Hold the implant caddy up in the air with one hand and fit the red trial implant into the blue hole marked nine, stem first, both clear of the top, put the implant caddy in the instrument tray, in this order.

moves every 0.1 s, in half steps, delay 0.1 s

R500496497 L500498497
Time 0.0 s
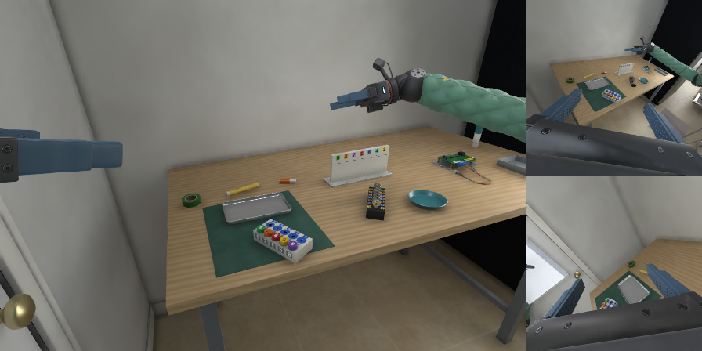C525 R548542449401516501507533594110e684559356 L455520311542533585590501456110e452595183

hold
R500498497e495496504 Le504496502
Re494494499 L502498496e510492497
Re493488498 Le515488493
Re493486498 L502500496e518486490
R502498496e492482496 Le521480488
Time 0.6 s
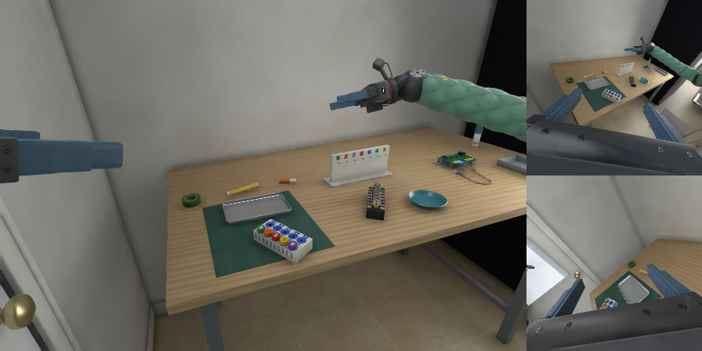C525 R548542449401516501507533594110e683557355 L456520311542533584590501455110e455593181

Re491480495 Le524476485
Re489476493 Le526474484
Re489476493 Le526472484
Re488474495 Le526470484
Re488474495 Le526468484
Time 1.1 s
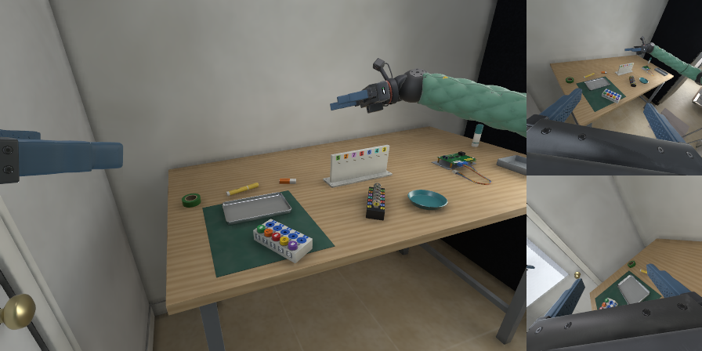C525 R548542449401516501507533594110e681551351 L456520311542533584590501455110e462586176

Re488474495 Le527468485
Re488474495 Le525470487
Re489476496 Le522470489
R500494497e489478496 Le518472490
Re490482498 Le515476493
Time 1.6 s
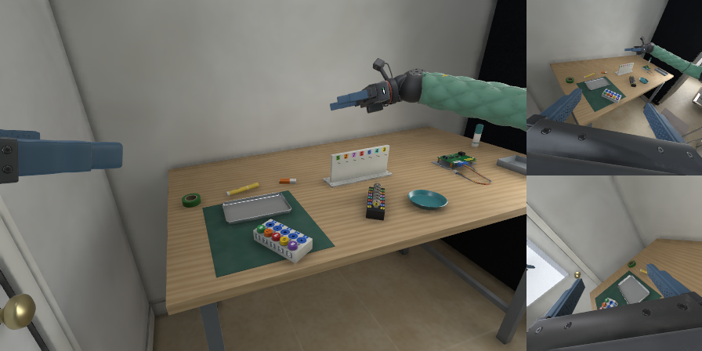C525 R548542449401516501507533594110e679545349 L455520311542533584590500455110e469578171

Re492484499 L500496497e512480495
Le507486499
hold
hold
L502496496
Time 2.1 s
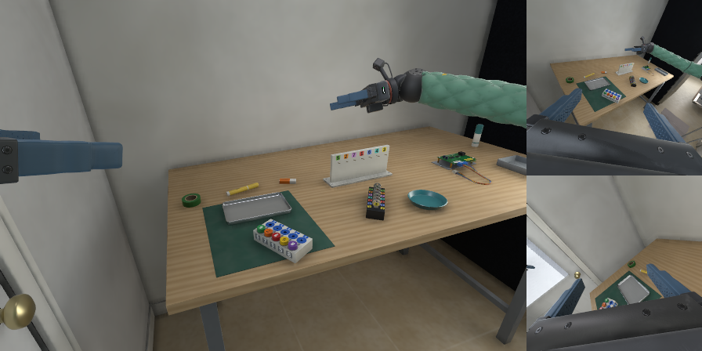C525 R548543449401516501507533594110e678543348 L455520311542533584590500456110e471575170

hold
hold
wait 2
R493494495501500502500
R481494495501500504500e492498512
R465494492501502504500e490496519
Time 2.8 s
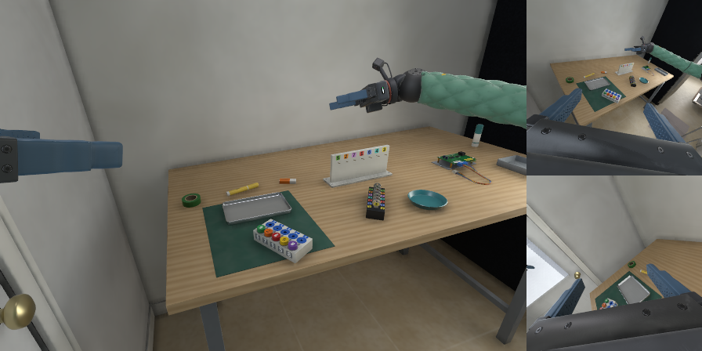C525 R546542449401515501506533594110e678543348 L456520311542533584590501456110e471574169

R450492490501502507500e488498523
R438494484500504510500e485502528
R429492483502504512500e483502532
R418492480502506512500e479500538
R411494475500508510500e476498540
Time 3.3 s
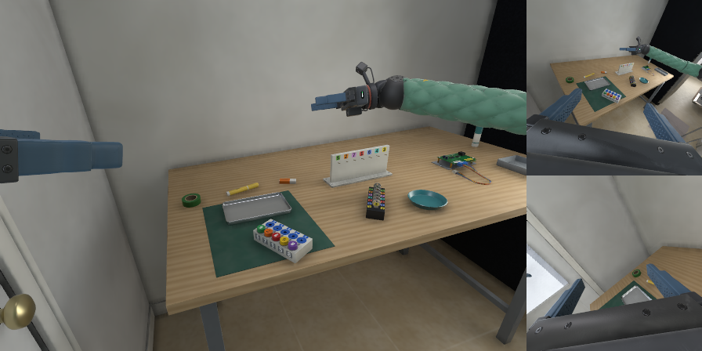C525 R529541446400507505507532594110e674542355 L455520311542533584590500456110e471574169

R406498468499510511500e473498543
R407500466498510510500e471498547
R407506460496512508500e470496548
R409512456497514505500e468492552
R411522449494516502500e467490554
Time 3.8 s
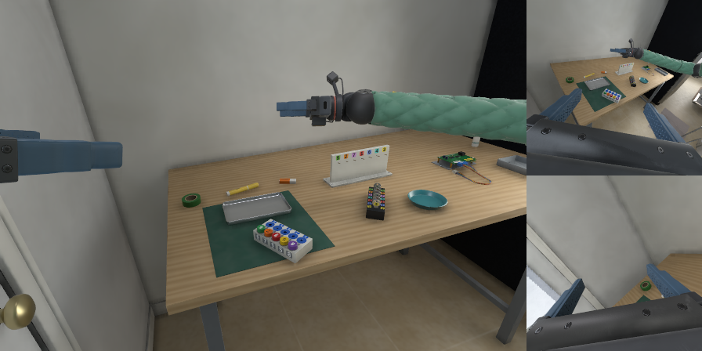C525 R504543437401499515514535593110e668541367 L455520311542533584590501456110e471574169

R418530445493516498500e466488556
R429538442494516492500e466484556
R443546443494518489500e468480555
R455552439493518485500e468478555
R468566436493518479500
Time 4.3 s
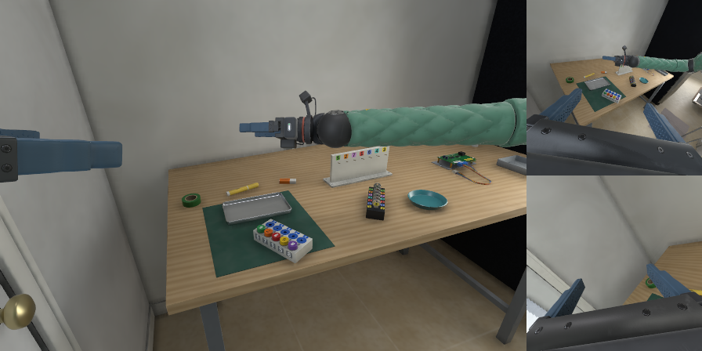C525 R486555423405507530530540587110e660537379 L455520311542533584590500456110e471574169

R482570437495518475500
R496574439497518471500
R511574441497516468500
R524574444499514467500
R535574445499514464500e476474540
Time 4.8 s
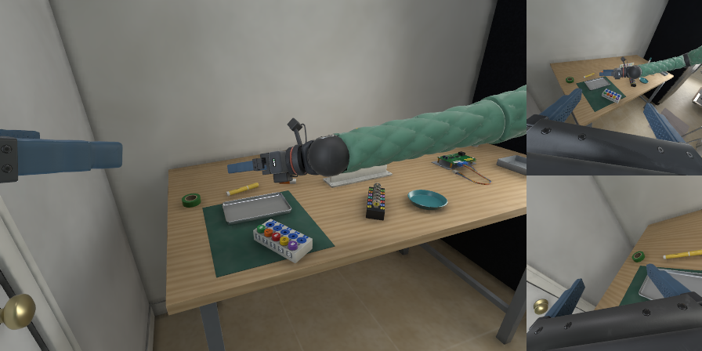C525 R486575408416531544553531579110e655531390 L455520311542533584590500456110e471574169

R543566451500512466500e476472540
R548560458502510467500e479472538
R552554462502510467500e481478531
R553546467501508470500e485480526
R550538472504506473500e487484521
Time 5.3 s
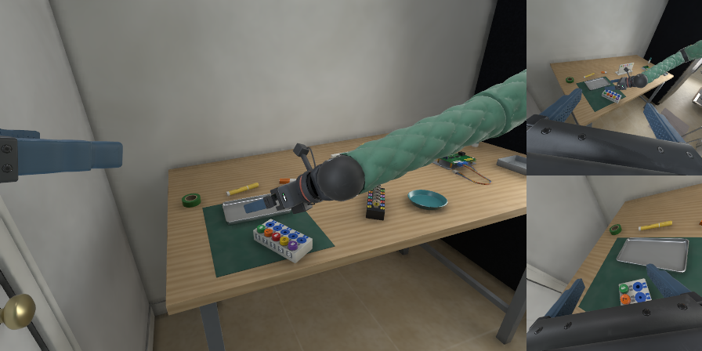C525 R498591398433553552567513573110e651524398 L455520311542533584590501456110e471574169

R545530476504504476500e487486519
R539522481502504480500e489490515
R528514487501504486500e492494509
R518508490501502492500e492498506
R511502494
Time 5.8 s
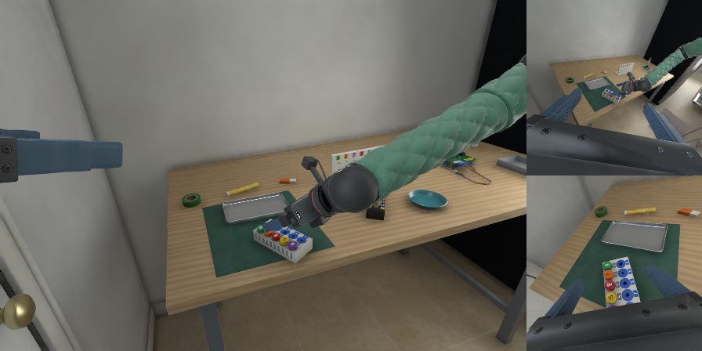C525 R507598393444561555570500571110e650521402 L455520311542533584590501456110e471574169

R505500496
hold
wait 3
R501494494
hold
hold
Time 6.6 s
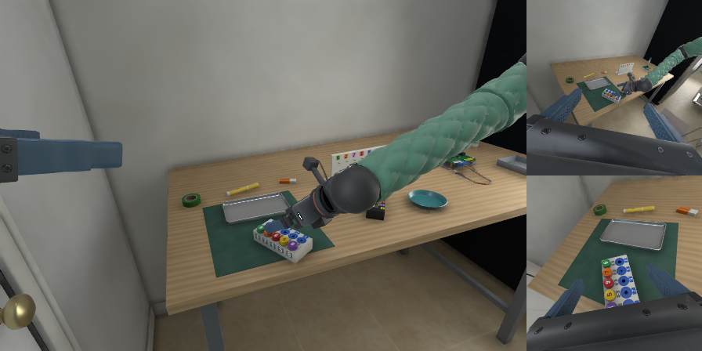C525 R507597393444561555570500571110e650521402 L455520311542533584590501456110e471574169

hold
R503510497
R503526497502500499500
R503544497
R500554497
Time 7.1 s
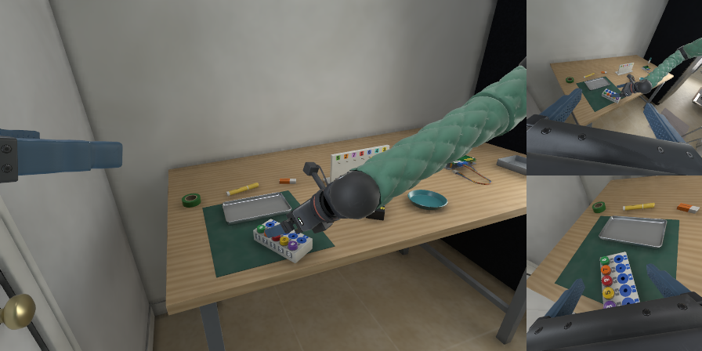C525 R507603393444562555570500571110e650524400 L455520311542533584590501456110e471574169

R498554501
R495546504
R494534505500498500500
R494524505
R497512503
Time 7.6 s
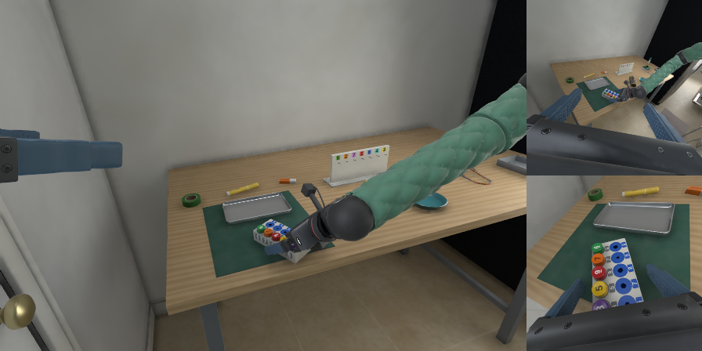C525 R506615395444562555570500572110e648530396 L455520311542533584590501456110e471574169

R499502498
hold
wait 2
R500496497500500500460
R500498497500500500460
R502498499500500500460
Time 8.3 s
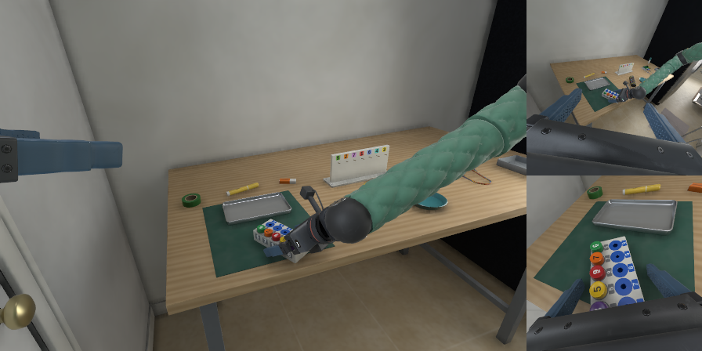C525 R506615395444562555570500572091e648531396 L455520311542533584590501456110e471574169

R502496499500500500460
R502496499500500500490
R500496497500500500490
R500488497500500500490 L504500505
R500474497 L509506514498504501500
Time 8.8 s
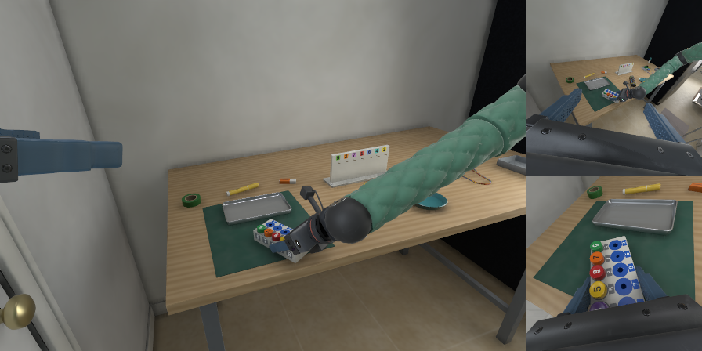C525 R506615395444562555569500572070e648531396 L456520312542533584590501456110e471574170

R501458502 L516516531497508503500
R501448504 L521526550497512505500
R501450507501492502500 L529534567495514507500
R501466507501480502500 L535542580492516506500e484502581
R500476510500470500500 L539546587491518508500e484500591
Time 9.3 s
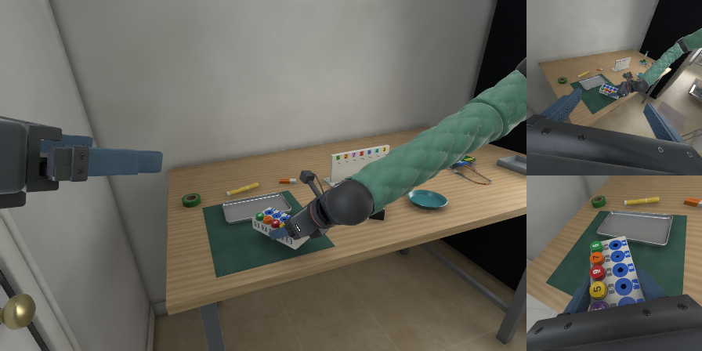C525 R506605396440562551565500576070e649521402 L462528327549539578584502446110e468575183

R500482513500466500500 L541546591492520509500e481496593
R500482516500464500500 L540546589494520508500e479492590
R501482517501462502500 L539546587494518508500e481490593
R501482517501462502500 L537546586492518509460e484486596
R504484517500462500500 L537546586492518509460e485482598
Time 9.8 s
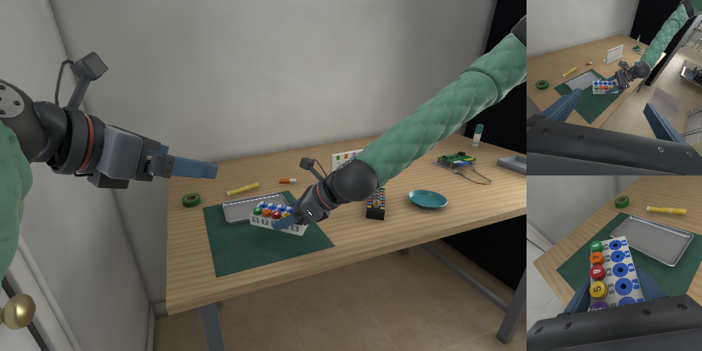C525 R506602401427562530537500593070e649502413 L472541351559548565573503432102e464573206

R504482517500462500500 L537546589491520508460e488480601
R504484517500462500500 L537546589491520508460e490478601
R504484517500462500500 L538546590492520509472e493474604
R506484516500462500500 L537544589494518508500e496470602
R507482518500462500500 L537544586494518508500e500466604
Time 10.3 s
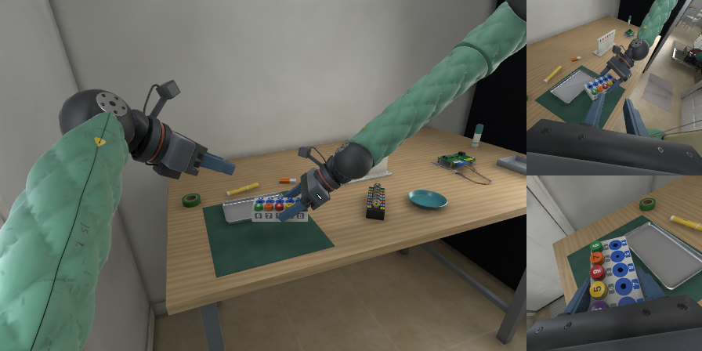C525 R506599406422562503504500600070e647487419 L482554376566556550559502419033e462568231

R507482518501462502500 L539546587492518509500e503462607
R507482518501464502500 L540546583492518509500e508462607
R508484516498462501500 L545548580494518508500e514460605
R508484516498464501500 L549550566495514507500e523470587
R508484516500466500500 L554552556e535482570
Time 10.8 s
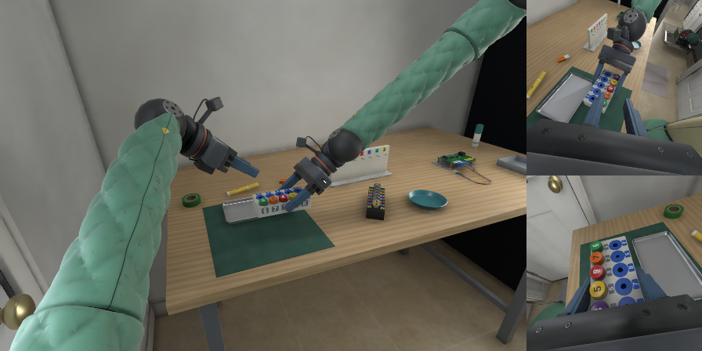C525 R507596411425561477470500595070e644478423 L493568398569564535545500411033e465559254

R507486512502474499500 L557550544e541494552
R506486508500482500500 L558546532e542498541
R505492503500490500500 L549538522e535498533
L536526515e529498528
L518514506
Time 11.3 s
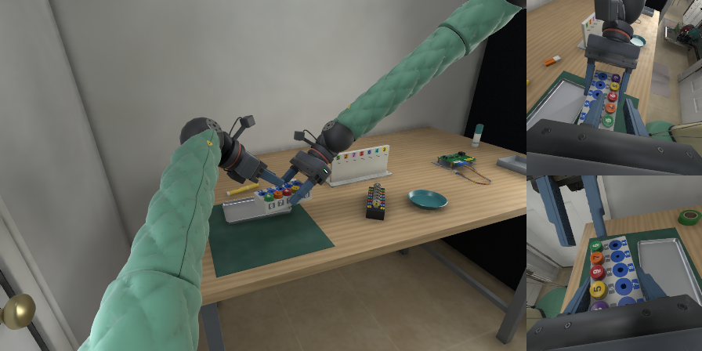C525 R509594414429562466456500590070e643477424 L506580407569564534544500410033e474560261

L507504502
hold
R500494497 L500496497
hold
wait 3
L502494496
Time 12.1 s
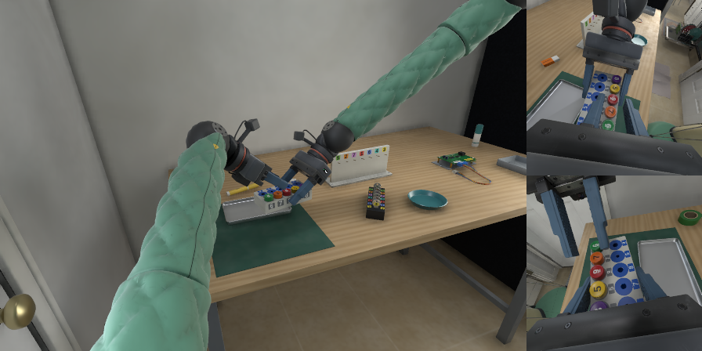C525 R509594414429562466457500590070e643477424 L507581407569564534544500410033e475560262

L501492494
L501494494
hold
hold
L508502501
L514508504500502500500
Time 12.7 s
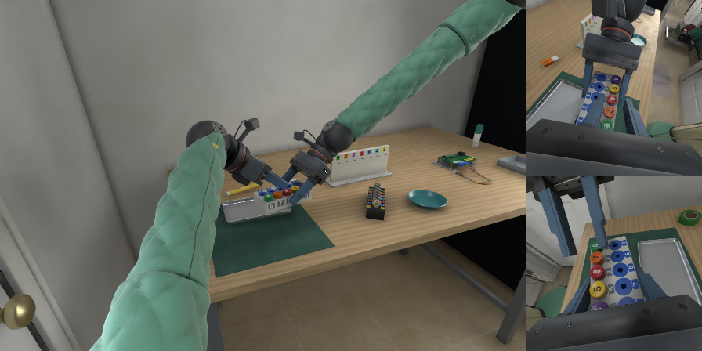C525 R508594414429562466457500590070e643477424 L508580407569564534544500410033e475560262

L519516507
L520518509499502498500
L518518506
L510514502
L504514499
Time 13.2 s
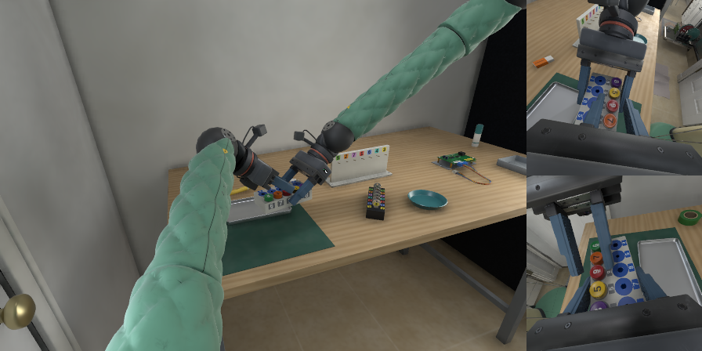C525 R508595414429562466457500590070e643477424 L512586409570564533543499410033e478560264

L503510497
hold
hold
L500498497500500500466
hold
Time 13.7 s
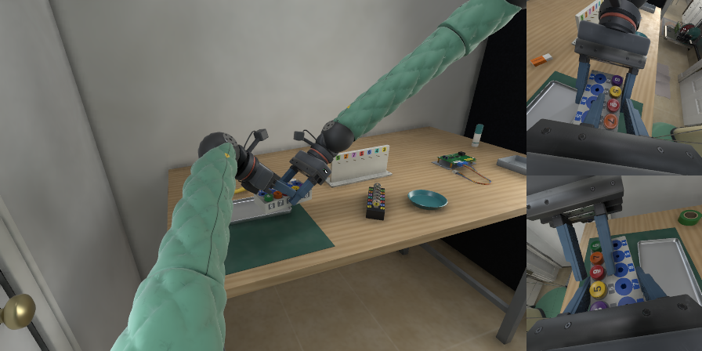C525 R508594414429562466457500590070e643477424 L512588409570564533543499410033e478560264

hold
hold
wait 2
L500490497
L500486497
L500478497
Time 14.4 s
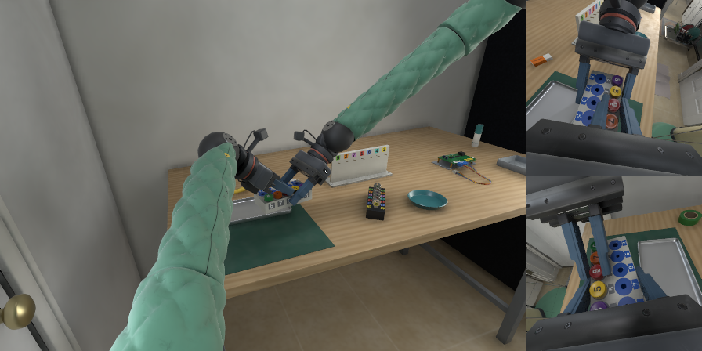C525 R508594414429562466457500590070e643477424 L512586410570564533543499410020e478560264

L500472497
L500462497e501490517
L499460496e501490517
L492464496
L479470499
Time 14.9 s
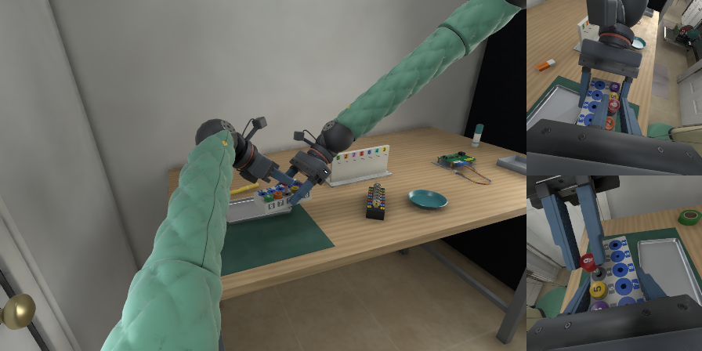C525 R508594414429562466457500590070e643477424 L511579409570564533543499410020e476559265

L459482503
L444494505
L441502504
L453506503
L472510500
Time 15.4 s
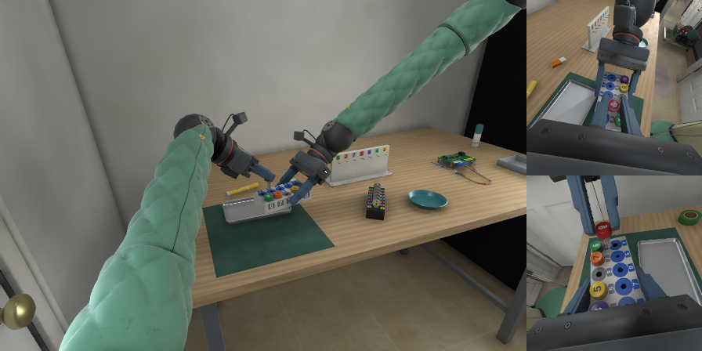C525 R508595414429562466457500590070e643477424 L498578411570564533543499410020e470555267

L486510499
L497508497e510494515
Le511494517
hold
hold
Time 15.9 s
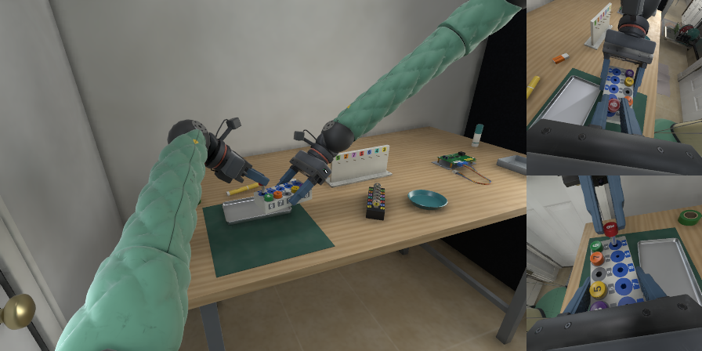C525 R509594414429562466457500590070e643476424 L497580411570564533543499410020e471555267

hold
L497500497
L497502497
L500504497
L500506497
L500508497
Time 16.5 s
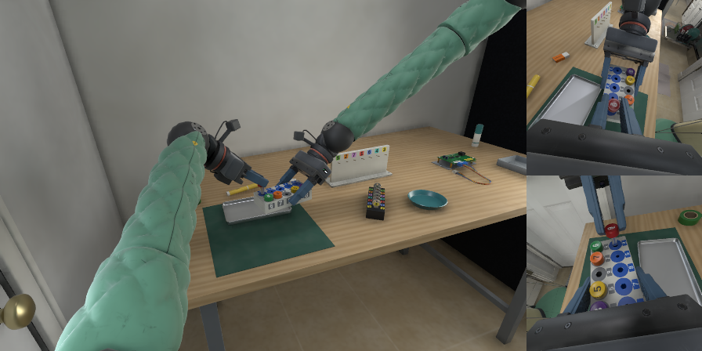C525 R508594414429562466457500590070e643477424 L496582412570564533543499410020e471555267

L500510497
R500492497500498503500 L500514497
L502514496
L500514497
L499516496
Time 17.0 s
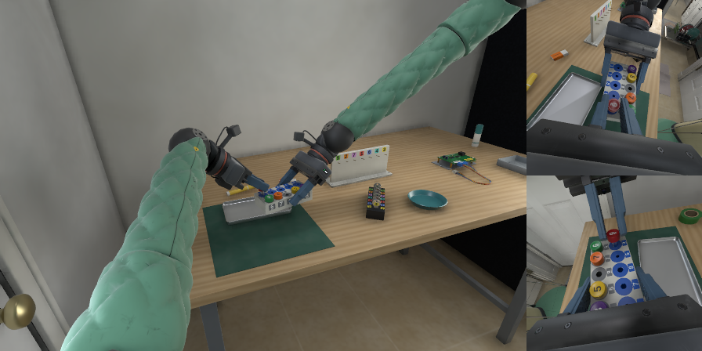C525 R508594414429562466456500590070e643477424 L496586412570564533543499410020e472556267

L500510497
L500506497
L500502497
hold
hold
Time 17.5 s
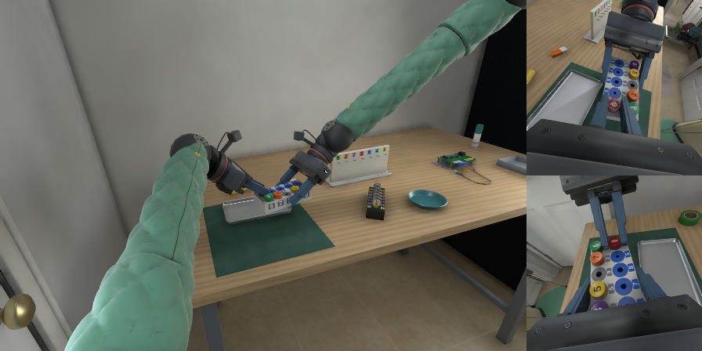C525 R508595414429562466456500590070e643477424 L496588412570564533543499410020e472556267

hold
L500498497501500502510
L500498497501500502504
L500488497
L500474497
L498460494
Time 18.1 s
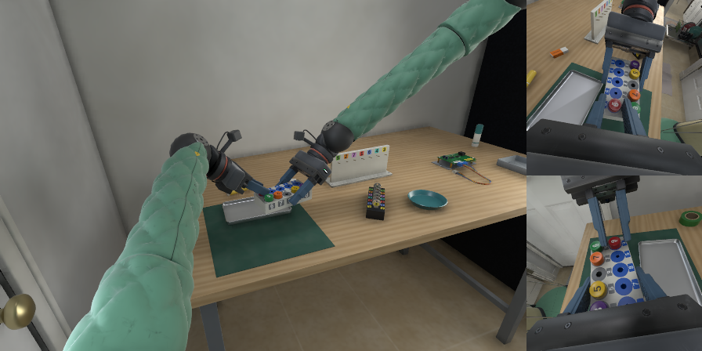C525 R508594414429562465456500590070e643477424 L496586412569564533543500410024e471556267

L490448490e493486514
L470444483500500500540
L450444471500500500540
L435446463500500500540
L435450463500500500540
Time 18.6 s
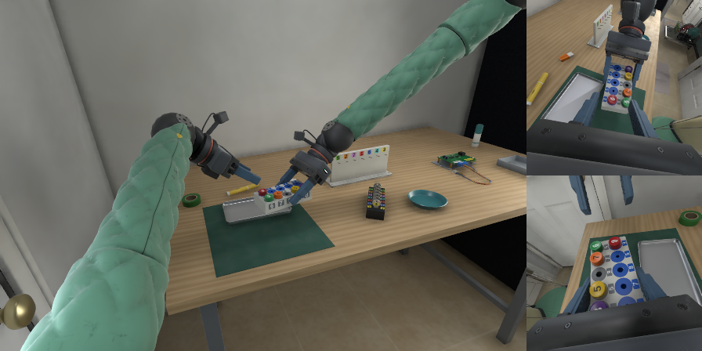C525 R508594414429562465456500590070e643477424 L487573407569564533543500410071e464554263

L443456469500500500539
L464468478e485486504
L481480487
L495490494
hold
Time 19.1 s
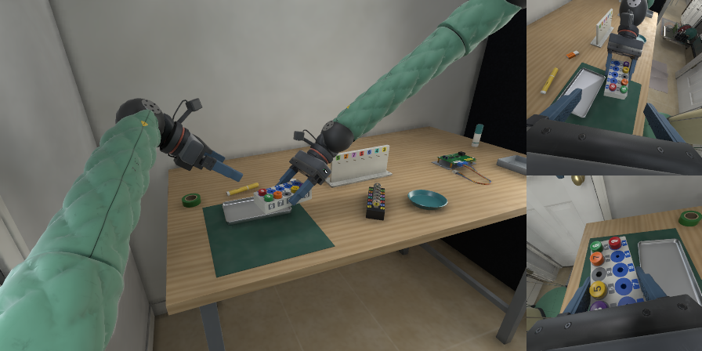C525 R508594414429562465456500590070e643477424 L477567402569564533543500410110e459552260

hold
hold
R492498506500502500500
R483500520500506500500
R470504535500508500500
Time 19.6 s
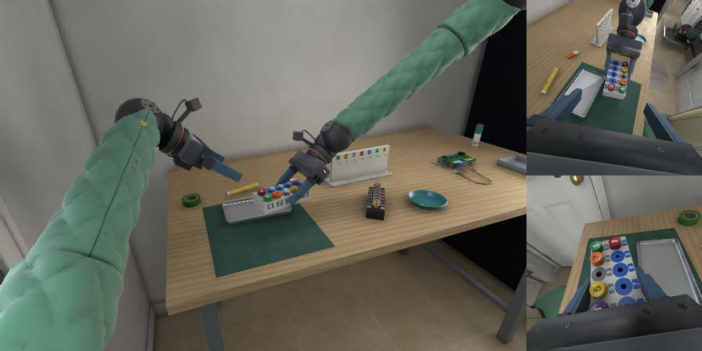C525 R507595416429562467458500591070e642478424 L477567402569564533543500410110e459552260

R460506546500512503500 L500496497
R449510558500514503500
R444514564500516500500
R443516566500518500500
R452520555501516502500
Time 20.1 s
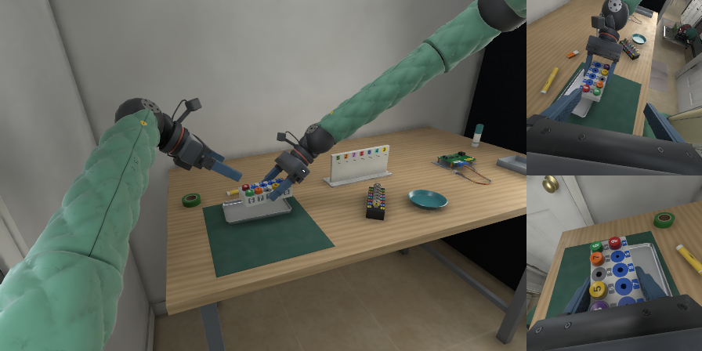C525 R493600432425561476469500595070e635490424 L477567402569564533543500410110e459552260

R468526537501512502500
R479534522 L502496496
R492540509
R498540501
R502532499
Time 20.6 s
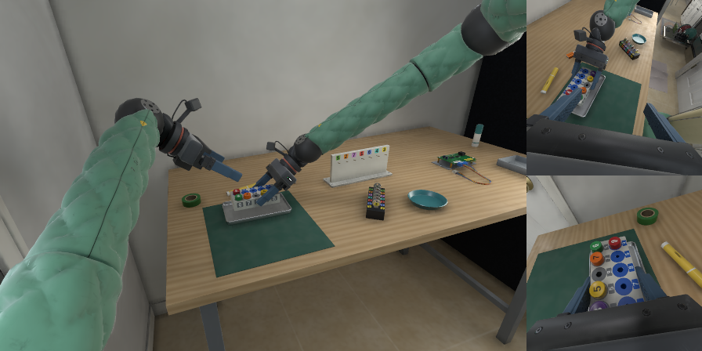C525 R488610438423561480474500597070e630501422 L477567402569564533543500410110e459552260

R502524496
R502512499
R502508496
R500502497
hold
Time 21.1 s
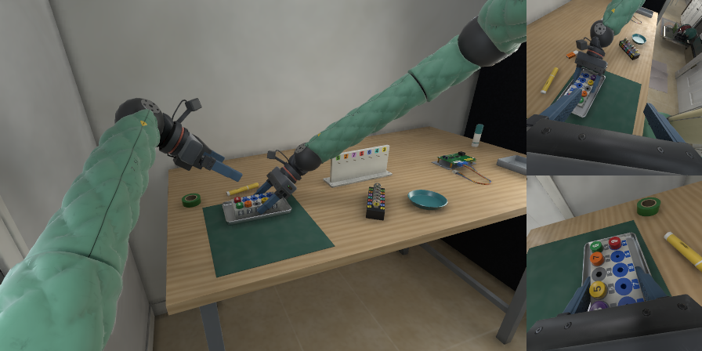C525 R488615438423561480474500597070e629505421 L477567402569564533543500410110e459552260

hold
R500500497502500499512
hold
hold
hold
R503492497500500500500
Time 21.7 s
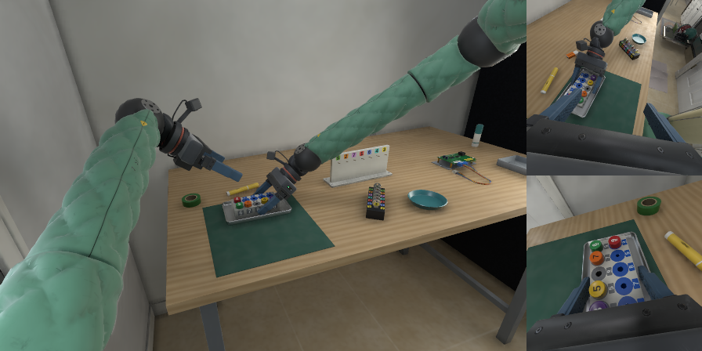C525 R488615438424561480474500597082e628505421 L477567402569564533543500410110e459552260

R506480498
R506464498
R508444501
R514432501500500500528
R528420505
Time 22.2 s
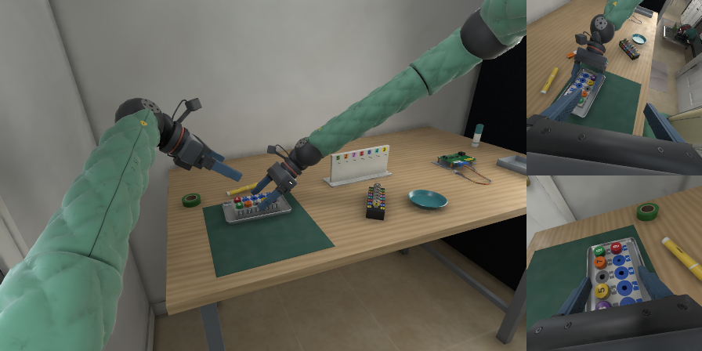C525 R489607438424561480475500597082e632496423 L477567402569564533543500410110e459552260

R539414507
R546416509
R543424508
R532440507
R521458503
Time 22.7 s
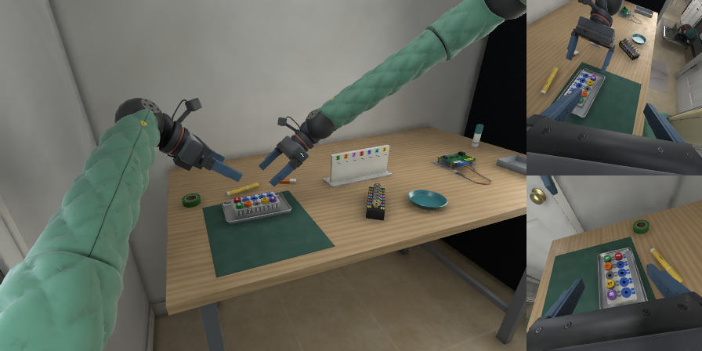C525 R499587440424562480475500597110e641476425 L477567402569564533543500410110e459552260

R513478500
hold
hold
R500496497
hold
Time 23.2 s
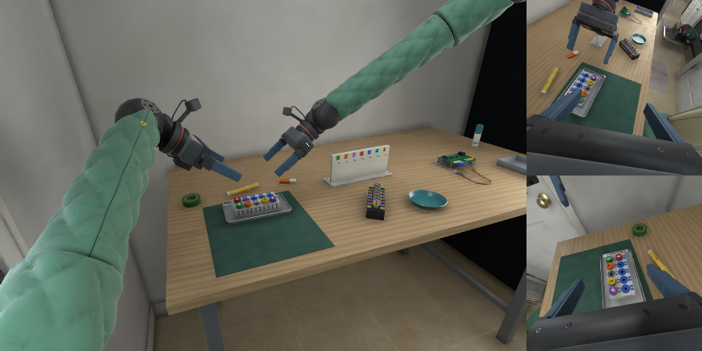C525 R501584441424562480475500597110e642473425 L477567402569564533543500410110e459552260

hold
hold
hold
hold
hold
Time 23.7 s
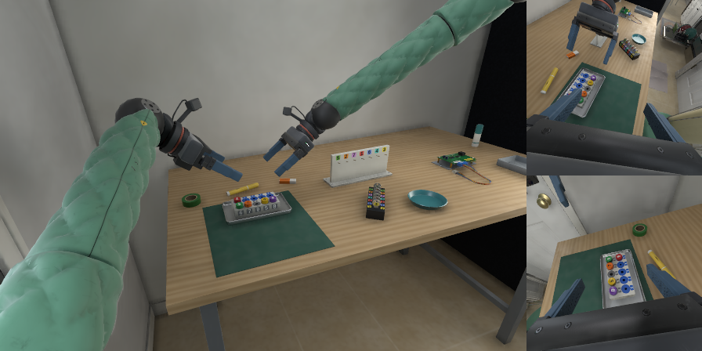C525 R501584441424561480475500597110e642473425 L477567402569564533543500410110e459552260

hold
hold
hold
hold
hold
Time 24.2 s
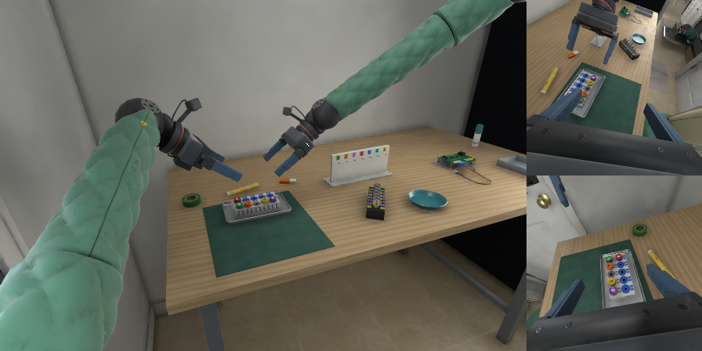C525 R501584441424561480475500597110e642473425 L477567402569564533543500410110e459552260

done
